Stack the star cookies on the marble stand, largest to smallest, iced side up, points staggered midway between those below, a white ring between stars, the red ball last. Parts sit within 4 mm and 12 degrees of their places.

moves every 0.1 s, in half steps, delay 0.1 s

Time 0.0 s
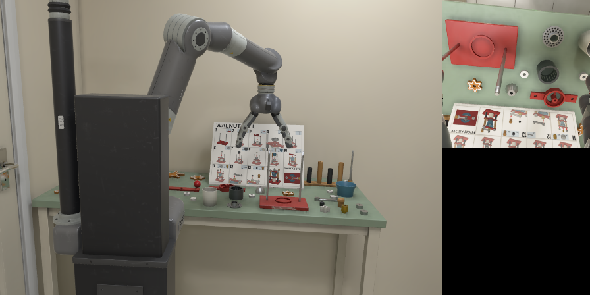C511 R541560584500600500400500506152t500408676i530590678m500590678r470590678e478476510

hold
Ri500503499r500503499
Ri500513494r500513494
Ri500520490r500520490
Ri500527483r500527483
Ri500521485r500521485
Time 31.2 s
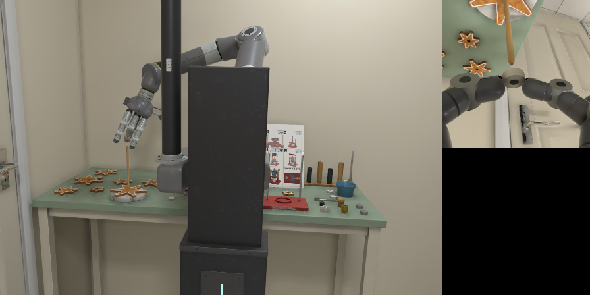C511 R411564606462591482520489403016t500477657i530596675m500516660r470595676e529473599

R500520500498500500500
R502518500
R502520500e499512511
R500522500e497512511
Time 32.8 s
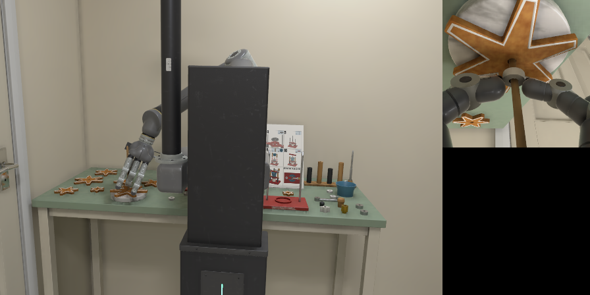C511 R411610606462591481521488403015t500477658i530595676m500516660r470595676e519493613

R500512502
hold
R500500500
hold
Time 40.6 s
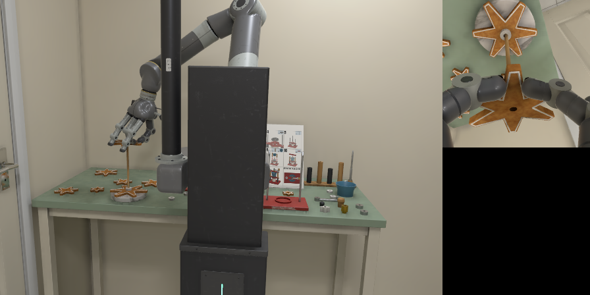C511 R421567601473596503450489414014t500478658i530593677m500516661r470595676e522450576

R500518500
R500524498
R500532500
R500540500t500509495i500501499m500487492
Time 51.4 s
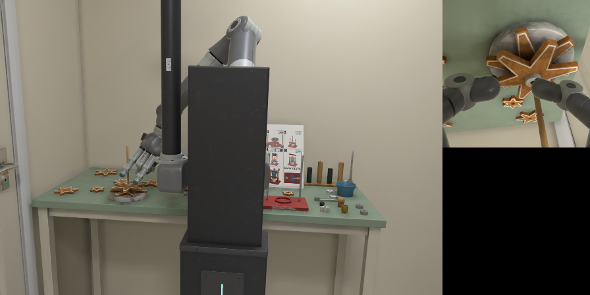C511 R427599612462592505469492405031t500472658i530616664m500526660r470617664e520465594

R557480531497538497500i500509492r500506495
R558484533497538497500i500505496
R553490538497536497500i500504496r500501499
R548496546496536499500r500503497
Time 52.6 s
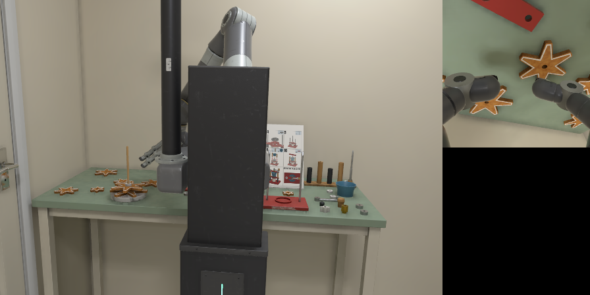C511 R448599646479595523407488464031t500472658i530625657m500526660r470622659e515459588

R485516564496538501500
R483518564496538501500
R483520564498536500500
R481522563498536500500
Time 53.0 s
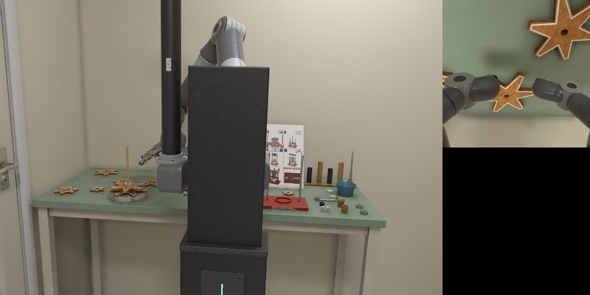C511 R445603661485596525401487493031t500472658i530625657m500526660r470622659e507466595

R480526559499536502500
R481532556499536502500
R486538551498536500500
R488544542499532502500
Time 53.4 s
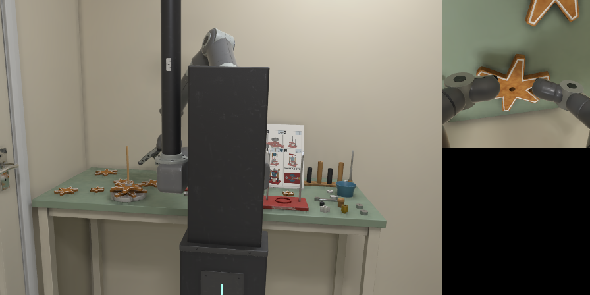C511 R441610674492596525403486522031t500472658i530625657m500526660r470622659e498475602

R490542525500520502500
R497534511e487526514
R499518502e498512507
Re500502502
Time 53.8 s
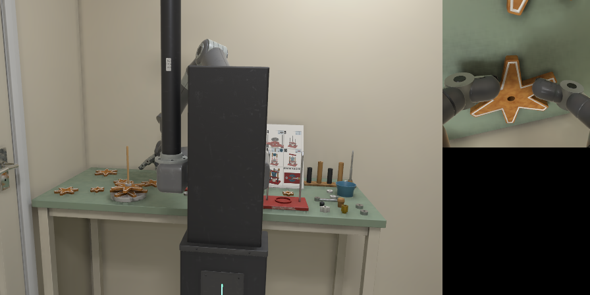C511 R439618679494597526407486534031t500472658i530625657m500526660r470622659e492484607

hold
hold
R502508500t500504500m500495500r500502498
R502514500t500505500
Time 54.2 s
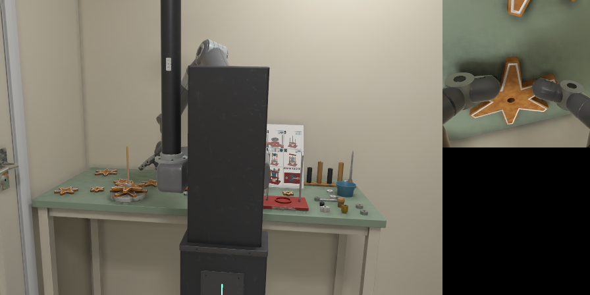C511 R439618679494596526407485533031t500472658i530625657m500526660r470622659e492484607

R502514500m500495500
R500510500t500503500m500494500r500503497
R500508500t500503500m500495500
Rt500503500m500494500
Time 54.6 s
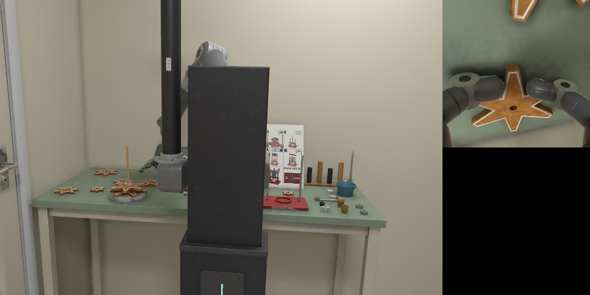C511 R439621679494596526407485533019t500477658i530625657m500519661r470621660e491486608

Rt500503500m500494499
Rt500504500m500494499
Rt500501499i500499501m500495497
R500500498t500507496i500494505m500486492r500500499
R497488497t500512493i500493506m500478486r500497503
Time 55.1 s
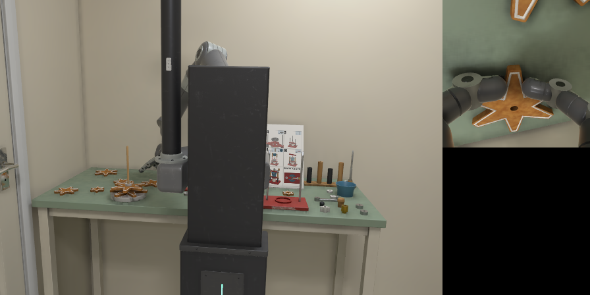C511 R439621679494596526407485533014t500478658i530624657m500516661r470621661e491486608

R497472495500502500500t500513493i500492506m500478486r500494505
R492454485500508500500t500510494i500492506m500484490r500492506
R485440473500516500500t500506496i500492506m500489494r500491506
R475430459500524500500t500507495i500492505m500488493
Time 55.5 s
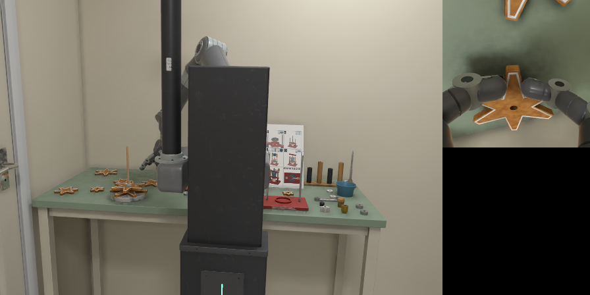C511 R438614676495596526408485537013t500478658i530614665m500515661r470612667e491482605

R470428448500532498500t500509495i500492505m500486492r500496502
R469430444500534498500t500510494i500492505m500484490r500495503
R467432440500534498500t500512493i500492505m500481488r500494504
R466434438499536496500t500513492i500492504m500479486r500494503
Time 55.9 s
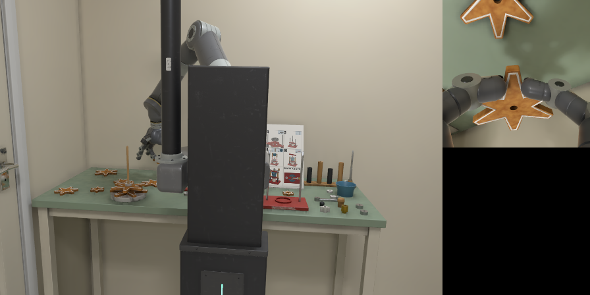C511 R432598665501596527420485558013t500478658i530605671m500515661r470605672e485469594

R466436436499536496500t500515491i500492504m500477485r500497501
R463438435500534498500i500494503r500499500
R465438434498534499500t500517490m500475484r500497501
R465438434498534499500r500495502
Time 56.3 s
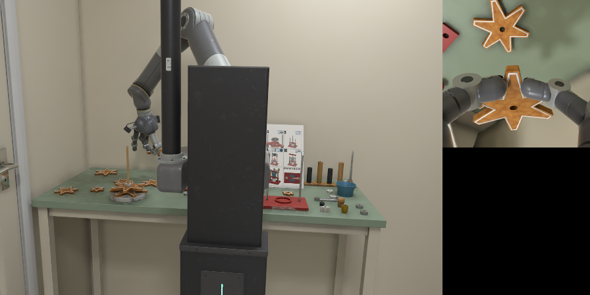C511 R424584651510596525438486577013t500478658i530596676m500515660r470601674e478460582

R463438435499536496500
R463440433499536496500e485486465
R463442433498534499500
R462446431498534499500
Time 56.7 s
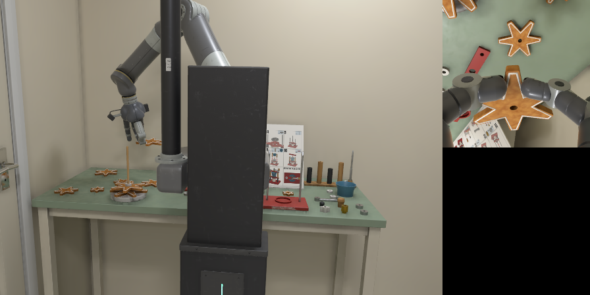C511 R416571636517596521461487591013t500478658i530595676m500515661r470596676e475455572

R457454428498534499500
R454470425498534499500
R454484425498534499500
R461500434498528499500
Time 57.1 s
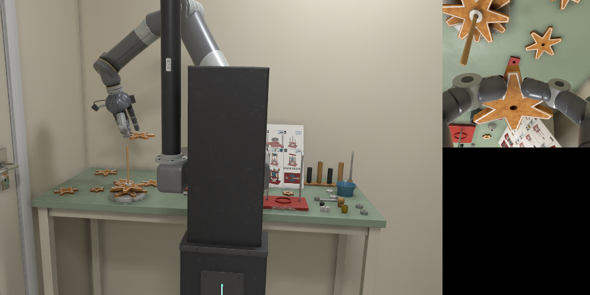C511 R407562620522596515486488598013t500478658i530595676m500515661r470596676e471454565

R468512446500522498500
R478516460500512498500
R485514473
R493506487498500500500t500516491i500499500m500477486r500498501
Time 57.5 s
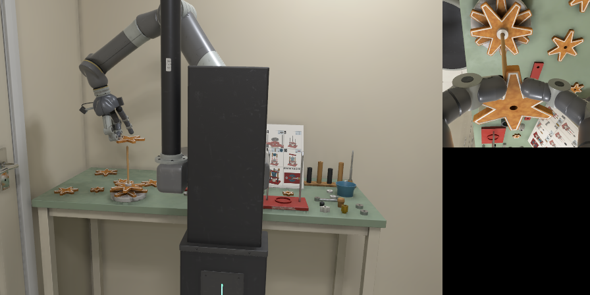C511 R401564609525596512500488599013t500478658i530595676m500515661r470596676e465455563

Rt500512493i500497501m500482490r500496502
Rt500509495i500497501m500488493r500495502
Ri500499500m500487493r500498501
R502500500i500501500r500501500
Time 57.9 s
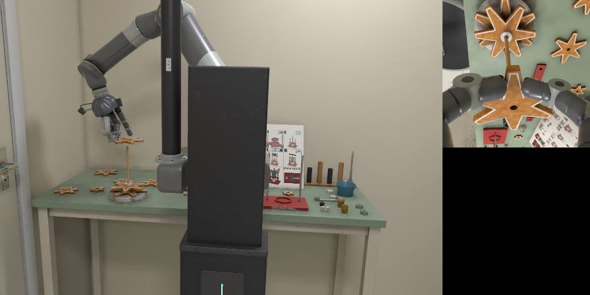C511 R400565608525596511500489599013t500478658i530592677m500515661r470592677e464456563

R502508500500502500500r500502499
R500514500500504500500
R500518498
R500518498
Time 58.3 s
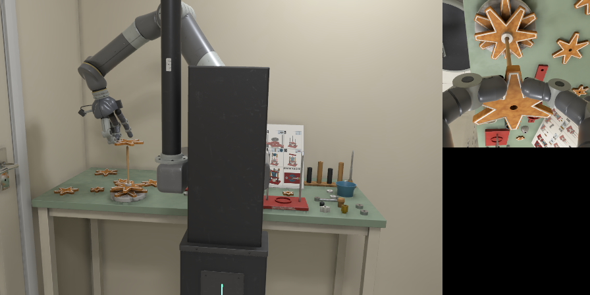C511 R400567608525596510501489599013t500478658i530594677m500515661r470593677e464456563

R502518500
R502518501
R502524501
R500534500
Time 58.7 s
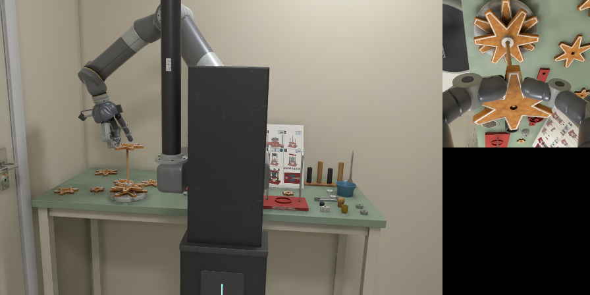C511 R400571608525596510501489599013t500478658i530594677m500515661r470594677e463458564

R500550500
R500566500
R500576500i500501499m500486492r500501500
R500578498t500511494m500483491
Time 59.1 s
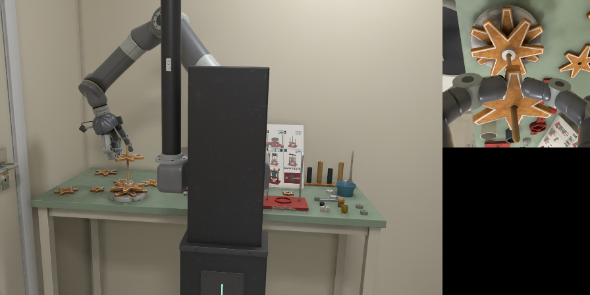C511 R400584608525596510501489599013t500478658i530594677m500515661r470594676e459462567

R501574498t500512493m500481489
R502568500t500514492m500479487
R500558500t500515491m500477485
R500546500t500516490m500475483
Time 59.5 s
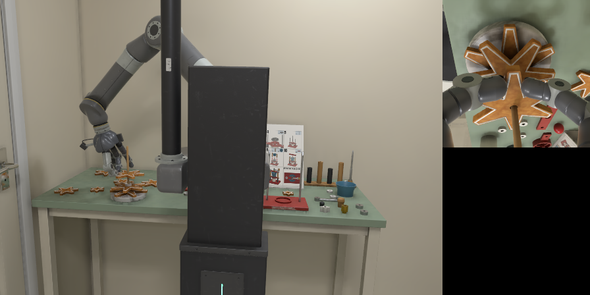C511 R400600607526596510501489599013t500479658i530594676m500515661r470595676e453469571

R500532500
R502520500t500515491i500499500m500477485r500499500
R500508500t500512493i500497501m500482489r500497501
R500502500t500508496i500497502m500487493r500497501
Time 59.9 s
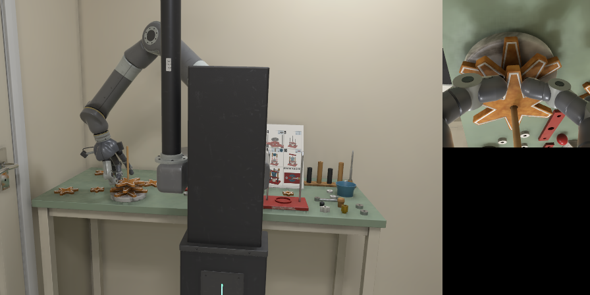C511 R400607607525596510501489599013t500479658i530594676m500515661r470594677e450473573

Ri500499501r500499500
Ri500501500r500501500
Rt500506497m500490495
R500498500t500502499i500501500m500497499r500500501
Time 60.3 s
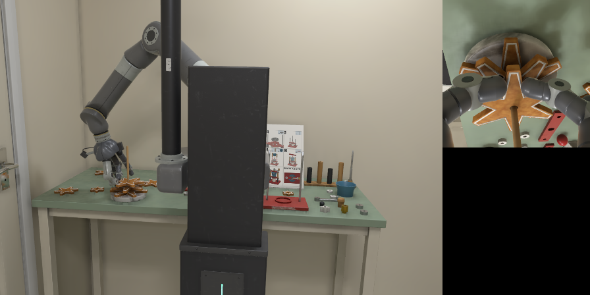C511 R400607607525596510501489599013t500478658i530593677m500515661r470593677e450473573

R500494500t500499500i500499500m500501500r500499500
R497484503t500498500i500499500m500502500
R494474508t500496500m500504500
R494462524t500492500i500511495m500510500r500511495
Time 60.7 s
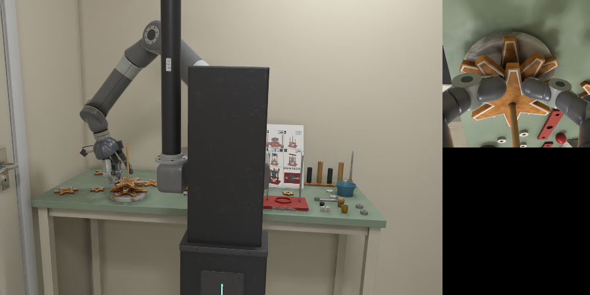C511 R400605608525596511501489599015t500477658i530592677m500516661r470592677e451473573

R497458544t500489500i500521489m500514499r500517491
R507464568t500493500i500522487m500511499r500517491
R522476587500500498500i500518488m500506499r500516490
R541488589499496496500i500513490r500515489
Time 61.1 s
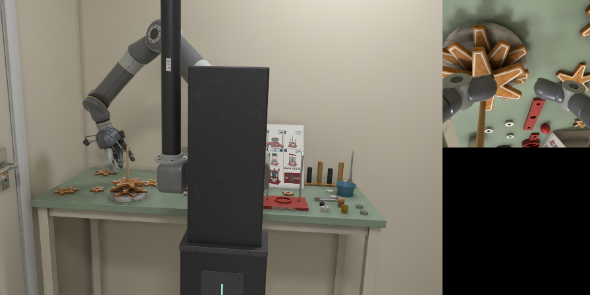C511 R400596620525596511501489599037t500468658i530613666m500529661r470610668e453472574

R562498582499494494500i500509493r500512491e528508536
R581504560500494494500r500508494
R594508538500494494500
R600512512500494494500r500501499
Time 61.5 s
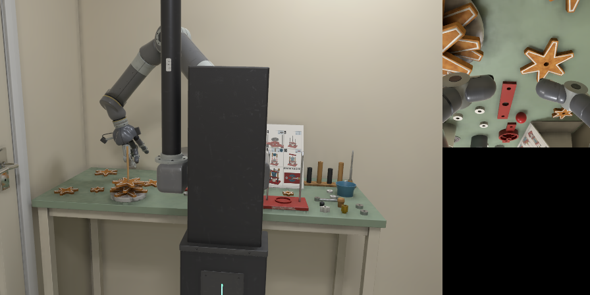C511 R415596636529595511497490599039t500468658i530624657m500530660r470624658e459473581

R602518495500496494500
R600522481500496494500r500502498
R598526471500494492500
R596530464500494492500
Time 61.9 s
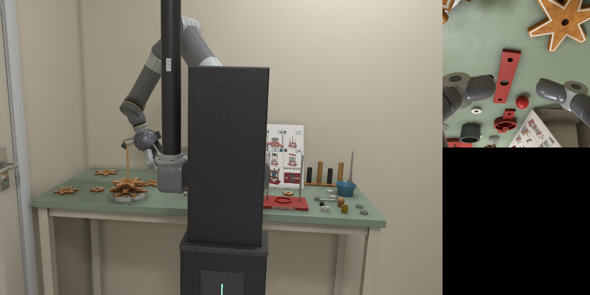C511 R438601634532594512492490599039t500468658i530624657m500530660r470623659e467466581

R591534461500494494500r500503497
R588538457500494494500
R582540455500496494500
R566540459499496494500e501502504
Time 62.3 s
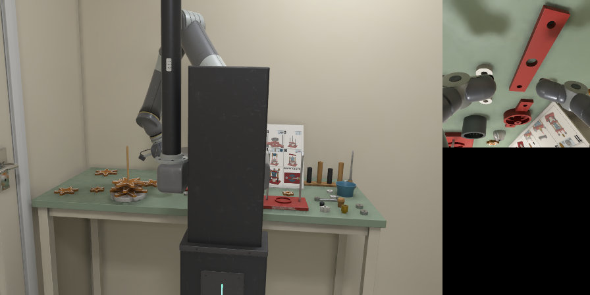C511 R458609625536592514487490599039t500468658i530624657m500530660r470622659e471462578

R553538466499496494500
R537532476
R521524484
R509514494
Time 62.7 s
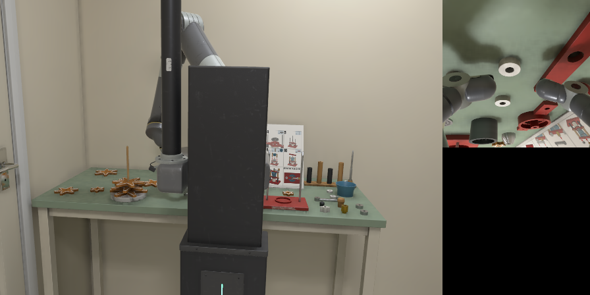C511 R468616618539591515484491598039t500468658i530624657m500530660r470622659e470463579

hold
hold
hold
R500506500t500505500m500495500r500503497
R500514500t500513500m500488500
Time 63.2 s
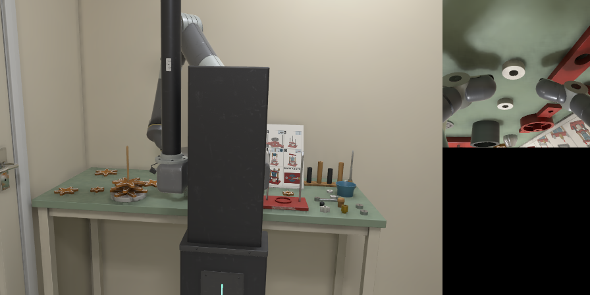C511 R469618618539591515485491598039t500468658i530624657m500530660r470622659e469464580

R500516500m500488500
R500512500t500510499m500489499r500503497
R500506500t500507499m500494499
Rt500495499m500498499
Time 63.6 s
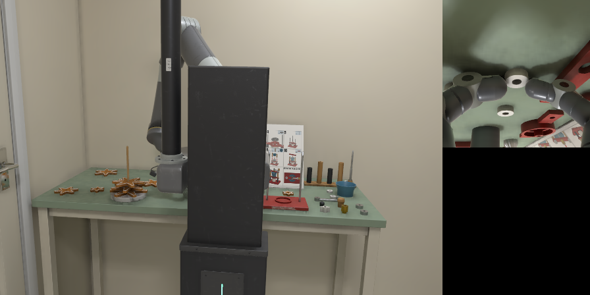C511 R469621618539591514485491598017t500479659i530624657m500519661r470621660e468466581

Rt500496498i500498502m500495497r500502498
Rt500497498i500494505m500494497r500497502
Ri500492506m500496499r500496503
R500498500t500503499i500492506m500496499r500496503
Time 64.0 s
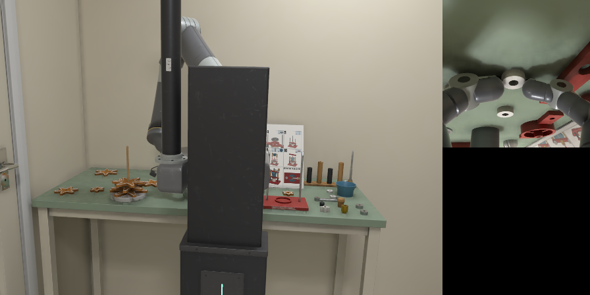C511 R469621618539591514485491598017t500475657i530620661m500516659r470616664e467466581

R500488502t500504499i500492506m500495499r500498502
R497474503500498500500t500505499i500492505r500498501
R489458505500494500500i500492505m500494498r500498501
R481446505500490500500i500492505m500493497r500497502
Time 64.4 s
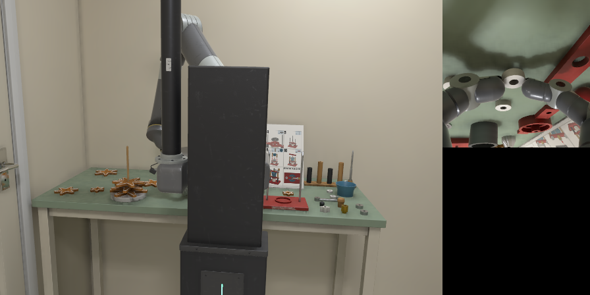C511 R468617618539591515483491598016t500477657i530610668m500516660r470610668e469464580

R467434500500480500500t500504499i500492505r500493504
R453426495500470500500i500492505
R444422489500466500500t500505498i500493504m500492496
R439422486500466500500r500495502
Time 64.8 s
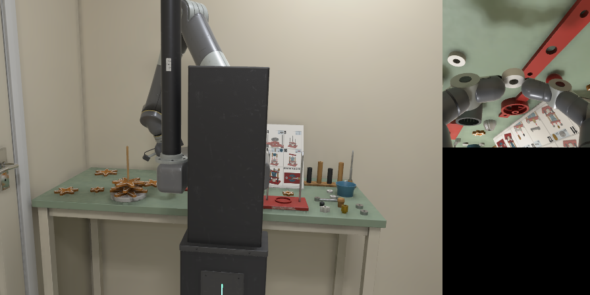C511 R460602618535591522466490593015t500477658i530601674m500515660r470604672e474455571

R439424486500468498500i500497501r500495502
R438428484500468498500r500495502
R434430483500466500500i500498500r500495502
R434430482500468500500
